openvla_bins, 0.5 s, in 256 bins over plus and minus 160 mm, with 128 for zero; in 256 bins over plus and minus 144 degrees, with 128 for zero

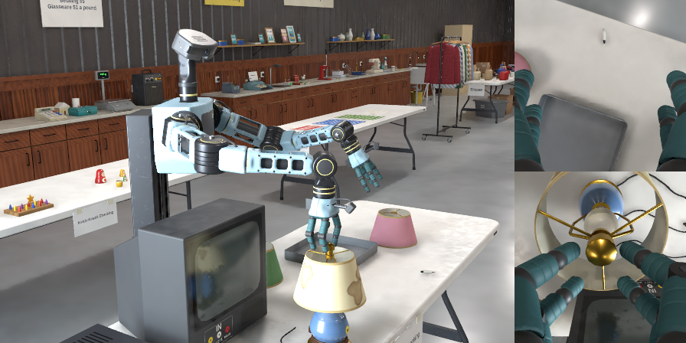R 182 196 1635, 2 97 22, -55 20 -81, 33, tips 19 -25 131, 19 25 131, -19 24 131, -19 -24 131. L 426 41 2193, 53 85 4, -28 22 -93, 112, tips 19 66 131, 19 -66 131, -19 -66 131, -19 66 131. Base. Camera 857, -2 -98 -22

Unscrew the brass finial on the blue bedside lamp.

143 127 131 129 183 141 76 128 128 128 128 128 128 128 128 128 128 128 128 128 128 128 128 128 128 255 128 128 128 128 128 128 128 128 128 128 128 128 128 128 128
